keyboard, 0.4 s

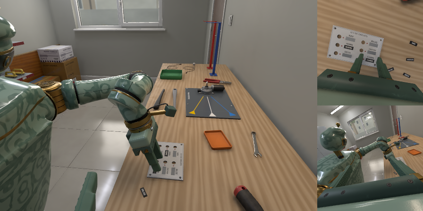R -134 156 132, -11 7 99, 99 13 10, 110. L -8 376 402, 33 94 -4, -12 0 -99, 39. Camera 412, 0 45 89, 100 1 0

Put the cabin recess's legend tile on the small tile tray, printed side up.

L> a2 f8 s2 j1
